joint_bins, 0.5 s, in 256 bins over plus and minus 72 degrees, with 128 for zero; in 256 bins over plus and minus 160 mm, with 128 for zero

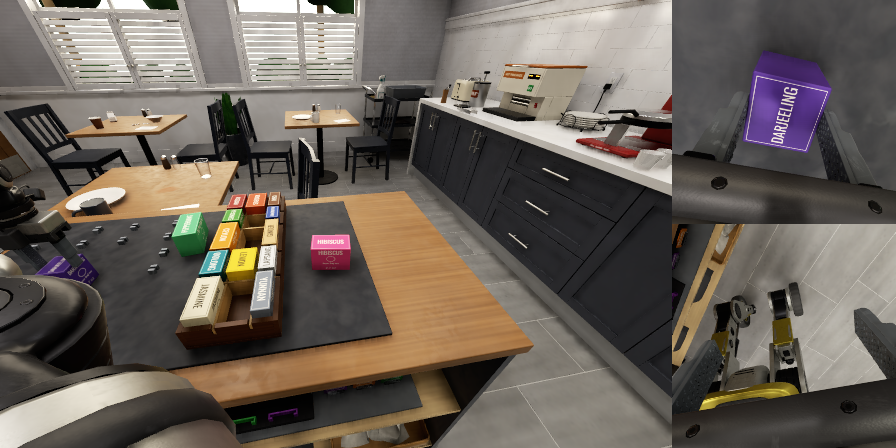R joints 119 55 -88 130 -61 98 -102, 291 -179 266, 0 0 -100, 0 -100 0, 110. L joints 71 107 -100 40 116 -76 -25, 66 786 85, 0 0 -100, 72 -70 0, 57. Torso joints 439. Base. Head 35 35. Camera 112 51 469, 66 47 -58, 58 -81 0

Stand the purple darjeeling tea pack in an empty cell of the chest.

128 128 128 128 128 128 128 255 110 135 173 136 111 107 137 127 128 128 128 128 128 128
